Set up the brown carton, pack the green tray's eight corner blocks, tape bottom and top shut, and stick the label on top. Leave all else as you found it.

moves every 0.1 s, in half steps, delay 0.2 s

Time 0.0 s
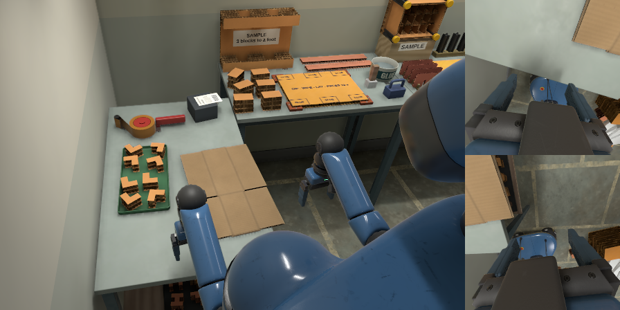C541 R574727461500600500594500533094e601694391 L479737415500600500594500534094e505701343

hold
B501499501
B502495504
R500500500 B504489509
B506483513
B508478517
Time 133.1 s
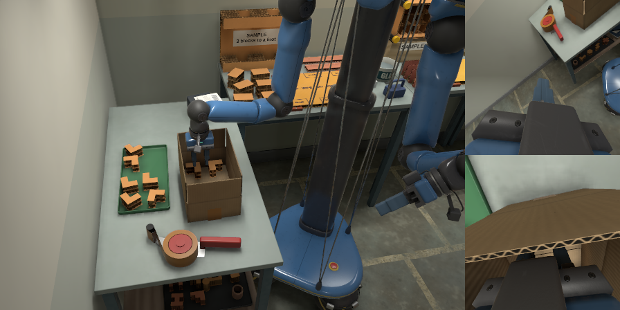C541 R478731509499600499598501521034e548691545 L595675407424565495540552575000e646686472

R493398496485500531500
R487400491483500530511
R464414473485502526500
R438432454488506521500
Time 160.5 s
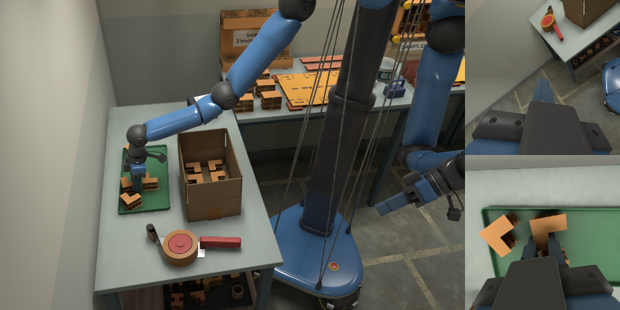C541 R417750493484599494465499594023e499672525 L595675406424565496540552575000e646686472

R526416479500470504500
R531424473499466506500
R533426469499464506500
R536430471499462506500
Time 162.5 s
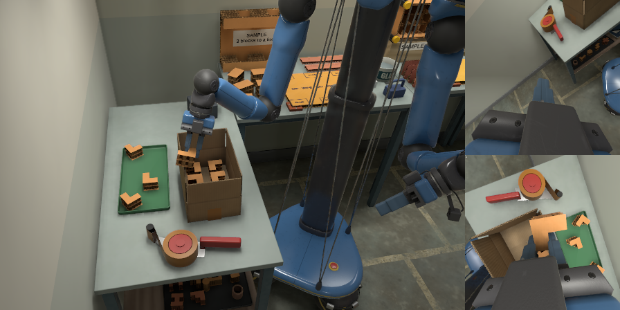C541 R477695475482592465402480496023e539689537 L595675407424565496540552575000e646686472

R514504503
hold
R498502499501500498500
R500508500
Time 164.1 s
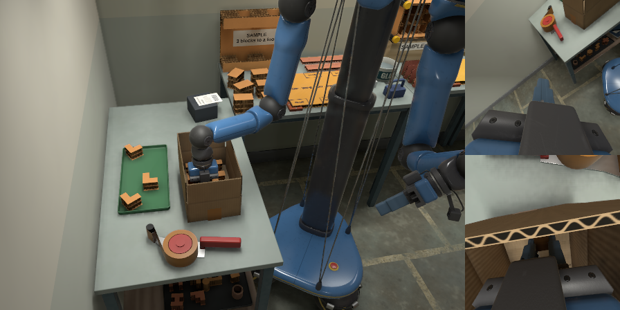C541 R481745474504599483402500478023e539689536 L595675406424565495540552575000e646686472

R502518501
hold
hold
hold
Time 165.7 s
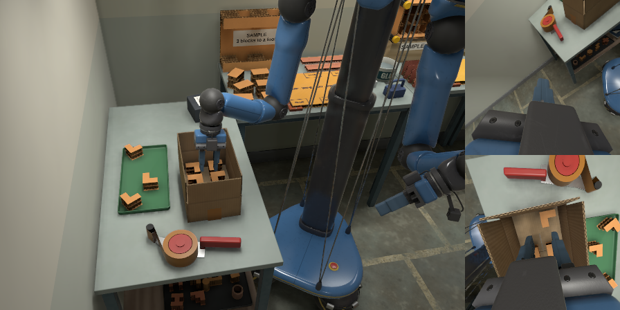C541 R484706476492596472402488484034e541690537 L595675407424565496540552575000e646686472

R416468481496532500500
R414492485501532494500
R416510490507532490500
R417528497508532488500
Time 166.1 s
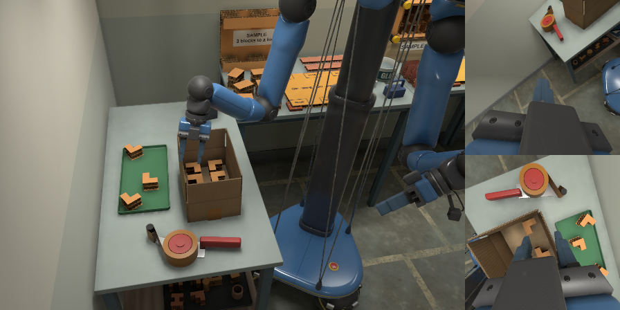C541 R467699472486595471401487507045e529686529 L595675407424565495540552575000e646686472

R417538502504532491500
R417544506504534493500
R417548511503534495500
R423556516503534495500
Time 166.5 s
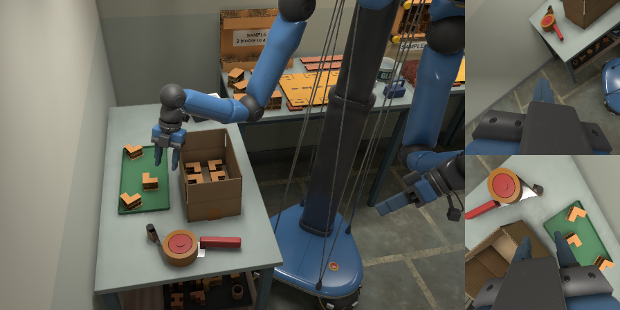C541 R448707472487597479405494531045e517681524 L595675407424565495540552575000e646686472

R431566518503534495500
R444576519502534496500
R452582521502534496500
R456586521501534494500
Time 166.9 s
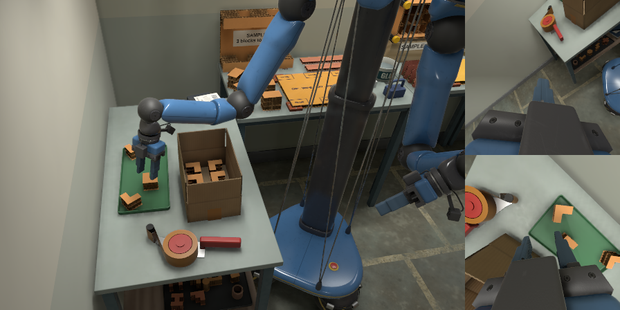C541 R432721475487598484416498555045e509677523 L595675406424565495540552575000e646686472

R459582520500532496500
R476552513501520498500
hold
hold
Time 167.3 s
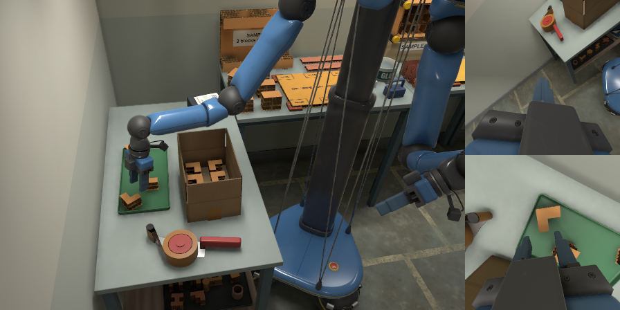C541 R424737479488599488430500571045e503673522 L595675407424565495540552575000e646686472

hold
hold
hold
R495536496
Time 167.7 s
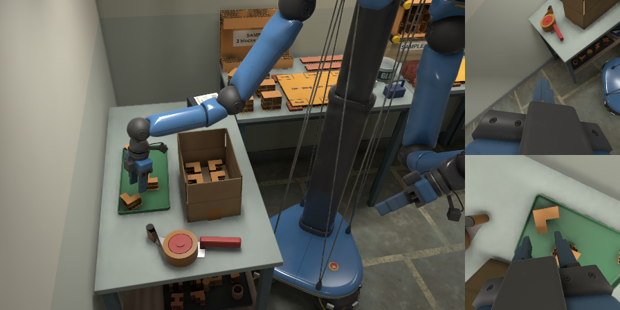C541 R424737479487598488430500572045e503673522 L596675407424565495540552575000e646686472

R491570491500502500500
R491570491
R495552493
R497526496
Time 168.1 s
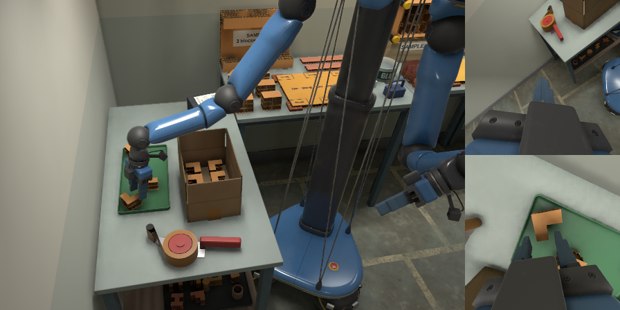C541 R423749478488599488431500572045e499670520 L595675407424565495540552575000e646686472

R500506500
hold
R502500501500500500497
hold
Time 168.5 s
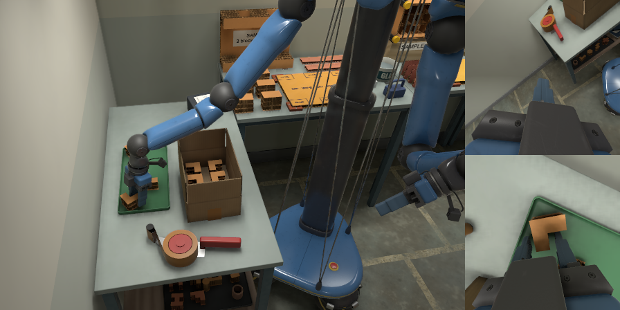C541 R422752477487598488431500572045e497668519 L595675407424565495540552575000e646686472

hold
hold
R500498500500500500497
hold
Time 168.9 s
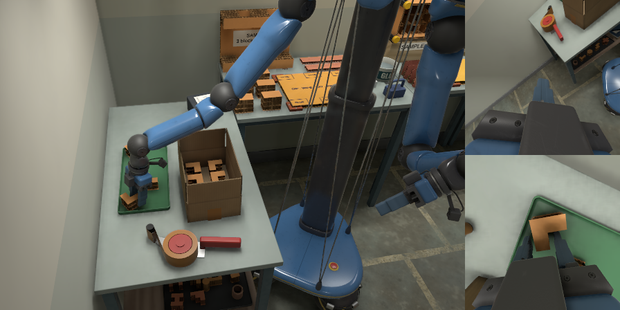C541 R422752477487598488431500572042e497668519 L595675406424565496540552575000e646686472

R502498501500500500497
hold
R500500500500500500497
hold
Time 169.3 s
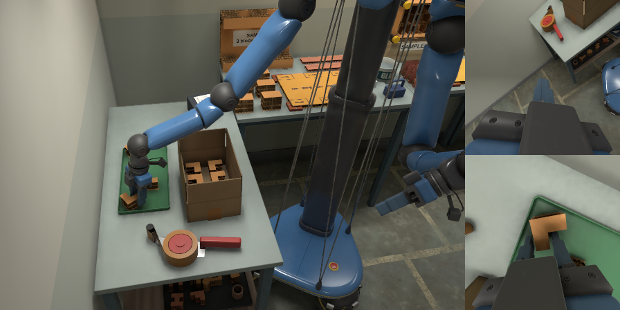C541 R423752477487598488431500572036e497669519 L595675407424565495540552575000e646686472

R500500500500500500497
hold
R499500502500500500497
hold
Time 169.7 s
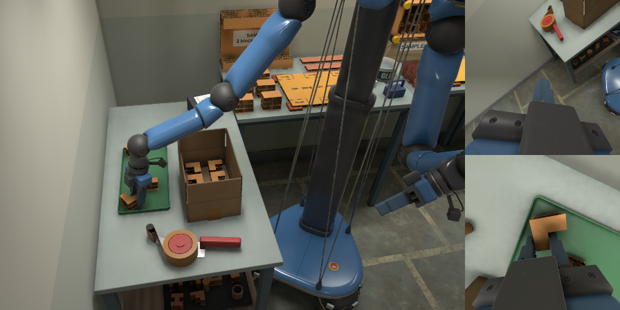C541 R423752477487598488431500572030e497668519 L595675406424565496540552575000e646686472

R500498500500500500497
hold
R500500500500500500497
hold
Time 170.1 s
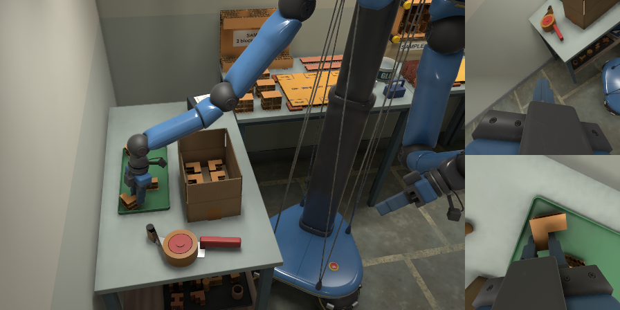C541 R422752477487598488431500572024e497668519 L595675407424565495540552575000e646686472

R500500500500500500497
R502500501500500500497
R502500501500500500497
R500500500500500500497
hold
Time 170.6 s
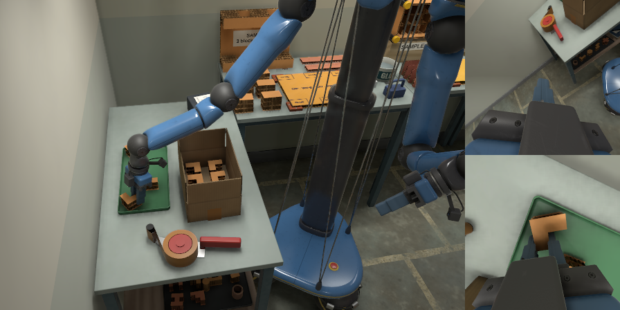C541 R422752477487598488431500572023e497668519 L595675407424565496540552575000e646686472

hold
R500458500
R504414500500498500500
R515400496498488504500
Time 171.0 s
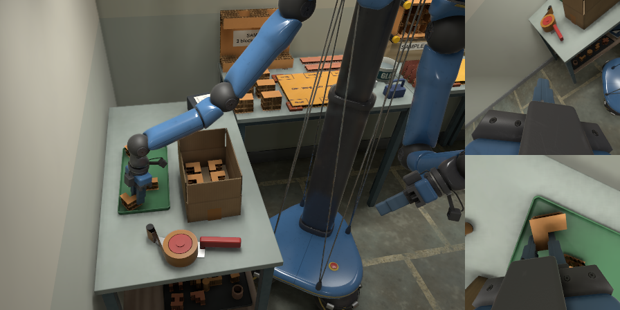C541 R422749477487598488431500572023e499670519 L595675406424565496540552575000e646686472

R528404494498476508500
R535406493498470508500
R539408493498468508500
R546412493497468510500
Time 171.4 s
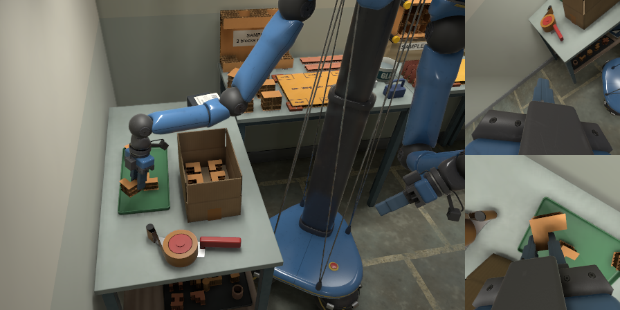C541 R427727476485598485421497561023e507676522 L595675407424565496540552575000e646686472

R554420495497468510500
R567430499498466508500
R577438502498466508500
R581440506497468510500
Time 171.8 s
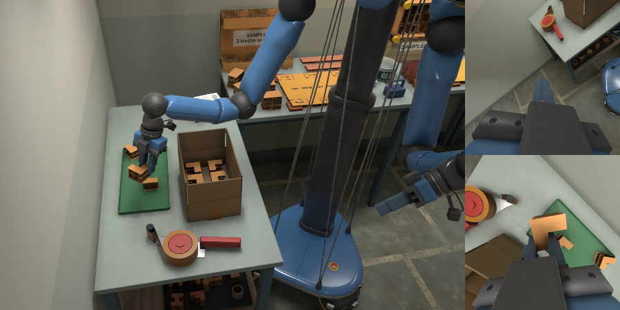C541 R439710475482596479409491540023e515681525 L595675406424565496540552575000e646686472

R584444510497468510500
R582452514495468511500
R581462517495468511500
R583478521497468512500
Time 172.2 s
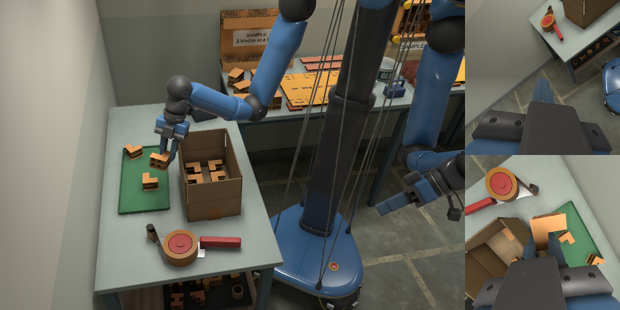C541 R457698477480594472403484518023e526686530 L595675406424565496540552575000e646686472

R588494525497468510500
R592510530498466508500
R586518529500468504500
R554512517502480501500
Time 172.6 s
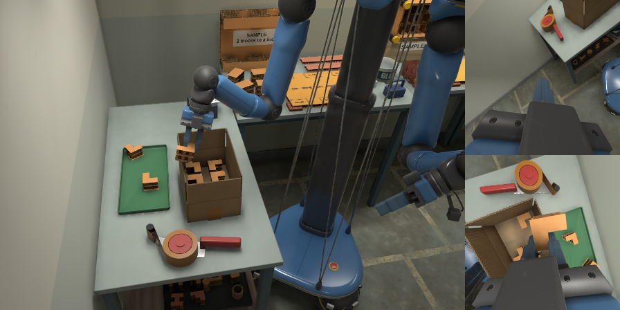C541 R476696483480591465403476494023e541690539 L595675406424565496540552575000e646686472

R517504506
hold
hold
hold
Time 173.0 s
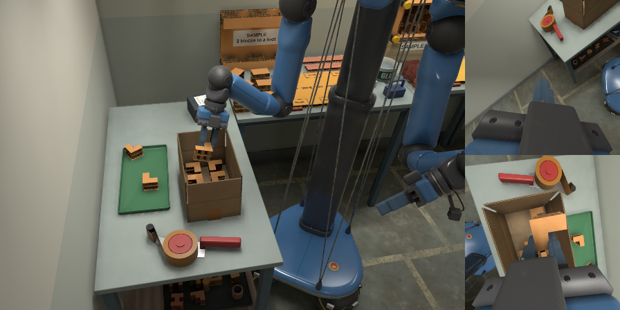C541 R483698485482592464404476485023e547690543 L596675407424565495540552575000e646686472

R504544502506500492500
R505586503513498486500
R505600503517496484500
R505600504517496484500
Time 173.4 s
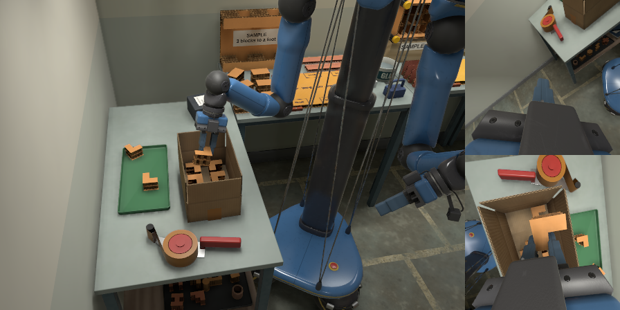C541 R483707485488594468403482483023e548690544 L596675407424565495540552575000e646686472

R503600504517498484500
R498598504514498485500
R480590510510498489500
R462580515505498494500
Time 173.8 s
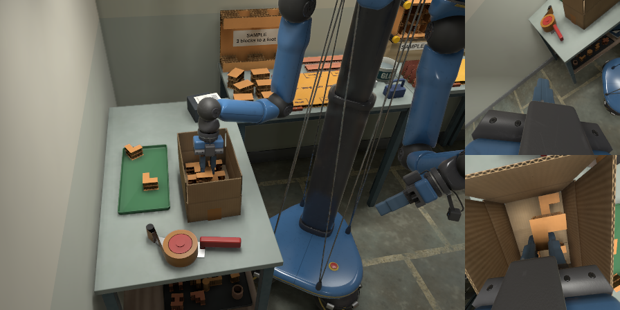C541 R484730486501598480402497479023e547690543 L595675406424565495540552575000e646686472

R470570512
R486562506
R497550501
R500536500501500503511
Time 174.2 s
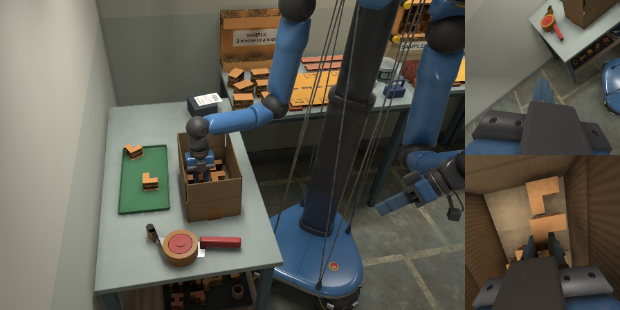C541 R478746488504598483402501478023e543690541 L595675407424565495540552575000e646686472

R502518501
hold
hold
hold
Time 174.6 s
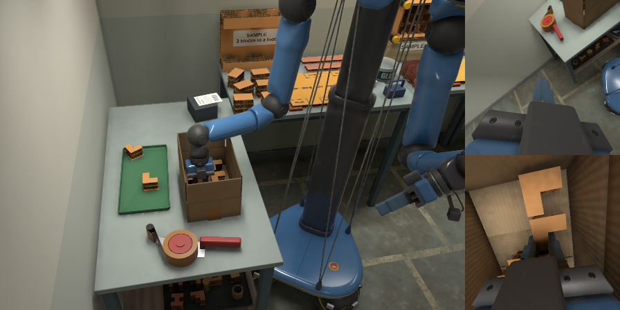C541 R478751488503599483402500478026e543690541 L596675407424565495540552575000e646686472

hold
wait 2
R503454499
R508410497
R527402491
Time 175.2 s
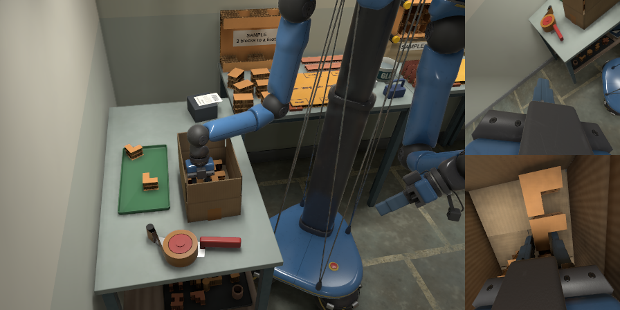C541 R478750488504599483402500478034e544690541 L595675407424565496540552575000e646686472

R542408487
R529404492497502501500
R509398495493502505500
R497396496487502514500
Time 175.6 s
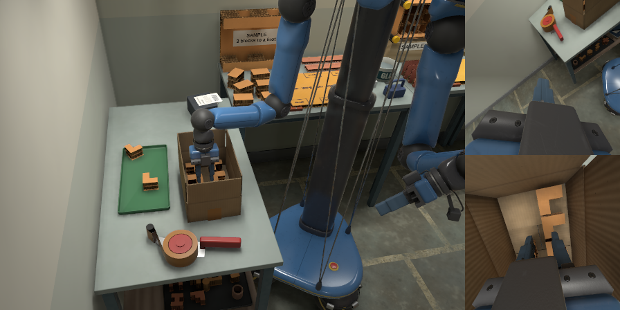C541 R484729486503598483402499479034e545690542 L595675407424565495540552575000e646686472

R487400496481504522500
R458416495482506523500
R428432496489506519500
R406458501497504512500
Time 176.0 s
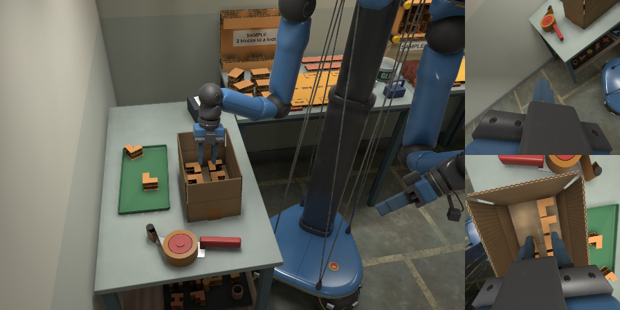C541 R482707485490595472403484482034e544690541 L595675407424565496540552575000e646686472

R397486505505502504500
R398516512512502497500
R405538520519502489500
R413546528520500486500
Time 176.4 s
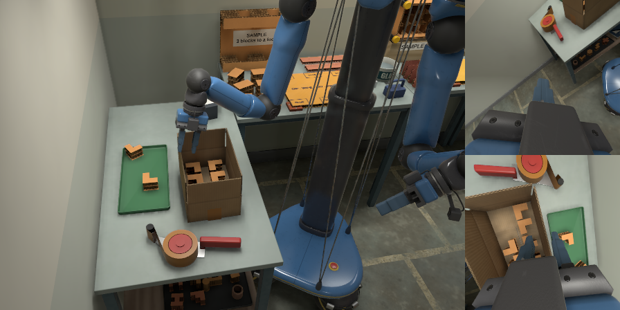C541 R461700486483594472404478485034e528687534 L596675406424565495540552575000e646686472

R418548536520500483511
R424556541518502486500
R428564543514502494500
R440576542513502495500
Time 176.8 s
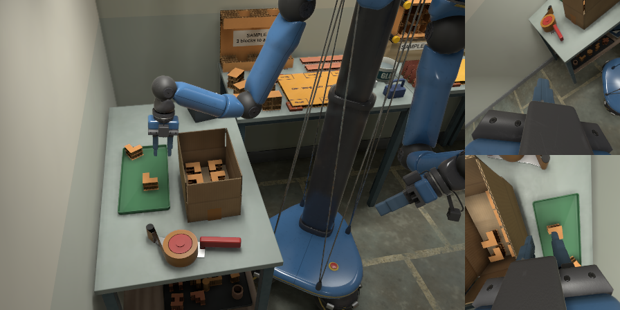C541 R442711492494599486402492483034e512681530 L595675406424565495540552575000e646686472

R451586541513500495500
R458590540512500497500
R463584535510502498500
R478552523507502499500
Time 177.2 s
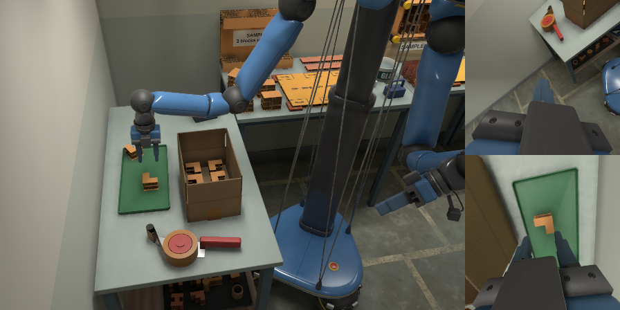C541 R429728501499600496401498483045e504676530 L595675407424565495540552575000e646686472

R494518508
hold
hold
hold
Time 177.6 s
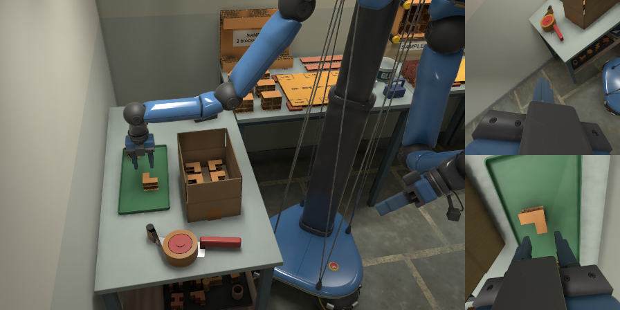C541 R425737505500600500401500484045e501674530 L595675407424565495540552575000e646686472

hold
R501538498
R499570497
R501570498
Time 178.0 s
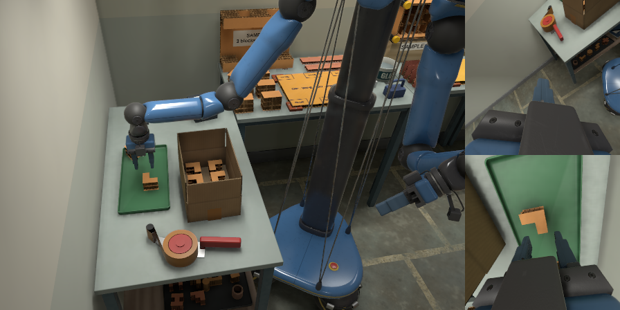C541 R425738505499600500401500484045e501674529 L596675407424565495540552575000e646686472

R500552500
R500528500
hold
hold
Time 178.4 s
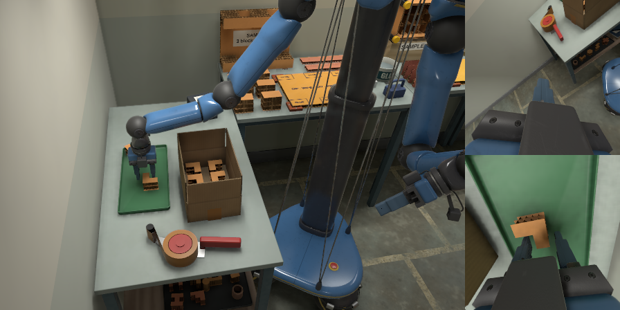C541 R425752505500600500401500484045e498672529 L595675406424565495540552575000e646686472

R502500501500500500497
hold
hold
hold
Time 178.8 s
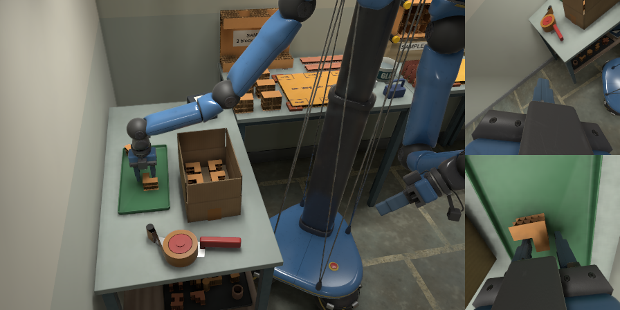C541 R425752505500600500401500484045e498672529 L595675407424565495540552575000e646686472

R500498500500500500497
hold
R500498500500500500497
hold
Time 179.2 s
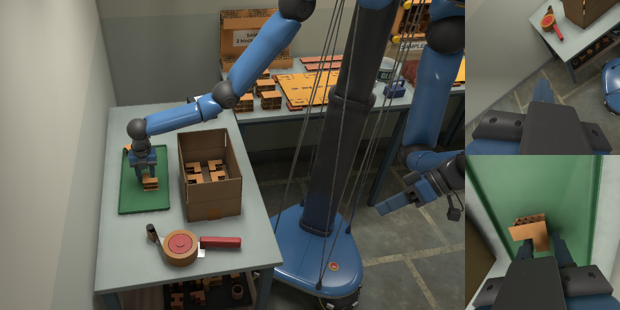C541 R425752505500600500401500484039e498672529 L595675407424565496540552575000e646686472

R500500500500500500497
hold
R500500500500500500497
hold
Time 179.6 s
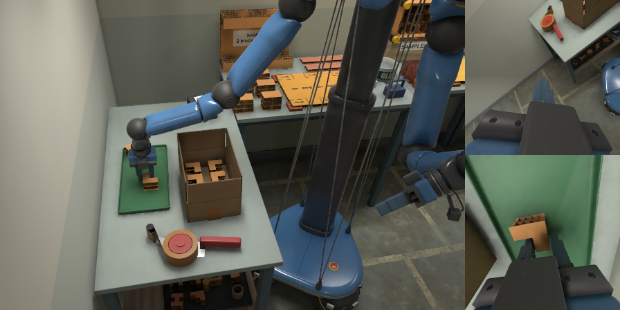C541 R425752505500600500401500484033e498672529 L595675407424565495540552575000e646686472

R500498500500500500497
hold
R500500500500500500497
hold
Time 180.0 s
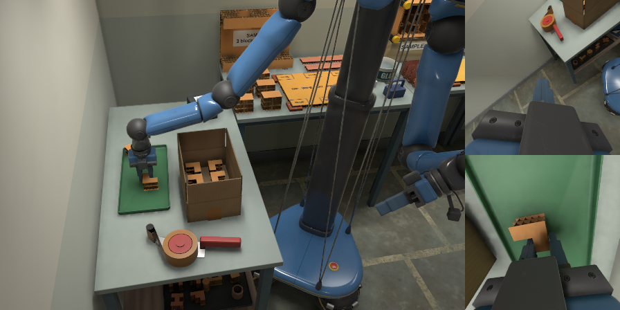C541 R425752505500600500401500484027e498672528 L595675407424565495540552575000e646686472

R502500501500500500497
hold
R500498500500500500497
R500498500500500500497
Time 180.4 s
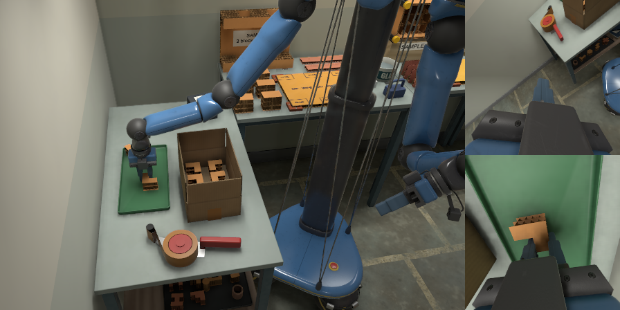C541 R425752505500600500401500484024e499672529 L595675407424565495540552575000e646686472

R500500500500500500497
R500500500500500500497
hold
R500492500
R500456500
